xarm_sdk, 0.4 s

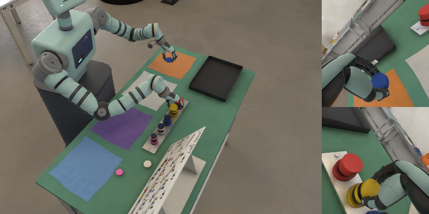R 605 -33 70, 1 0 -100, 99 16 1, 36, tips 13 13 104, 18 61 105, 3 63 105. L 484 274 126, 0 0 -100, -100 -4 0, 33, tips 13 -16 105, 18 -60 105, 4 -62 105. Base. Camera 811 -901 1103, -20 62 -76, 95 31 0
right.set_servo_cartesian([605.3, -33.4, 70.1, 179.4, 0.2, 99.4])
right.set_gripper_position(382)
right.move_thumb(12.7, 13.2, 104.5)
right.move_index(17.7, 61.5, 105.1)
right.move_middle(3.2, 62.6, 105.2)
left.set_servo_cartesian([483.7, 274.0, 126.4, 180.0, -0.1, -87.6])
left.set_gripper_position(346)
left.move_thumb(13.3, -15.6, 104.6)
left.move_index(17.9, -60.4, 105.3)
left.move_middle(4.2, -61.7, 105.0)
base.move(0.0, 0.0, 0.0)

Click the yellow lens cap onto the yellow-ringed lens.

right.set_servo_cartesian([604.8, -33.2, 63.9, 179.2, 0.1, 99.4])
right.set_gripper_position(224)
right.move_thumb(14.9, 44.1, 95.5)
right.move_index(16.9, 41.5, 99.1)
right.move_middle(4.2, 51.6, 102.0)
left.set_servo_cartesian([483.8, 273.9, 126.4, 180.0, -0.1, -87.6])
left.set_gripper_position(188)
left.move_thumb(14.5, -37.6, 99.4)
left.move_index(17.0, -47.1, 102.2)
left.move_middle(3.8, -54.0, 103.1)
